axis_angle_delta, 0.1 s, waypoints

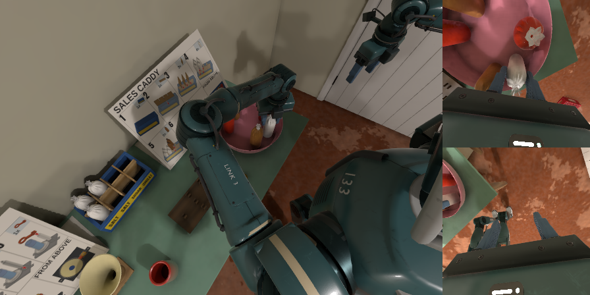R 366 -333 231, 1 0 -100, 0 -100 0, 70. L 432 -62 94, 0 0 -100, -37 -93 0, 39. Base. Camera 121 276 762, 41 -18 -89, -49 -87 -5

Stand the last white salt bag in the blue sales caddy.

right position: 0.0 0.0 0.0
left position: 0.0 0.0 4.0; rotation: 0.19 0.34 0.92 0.2; gripper: 2.9
base: 0.0 0.0 0.0
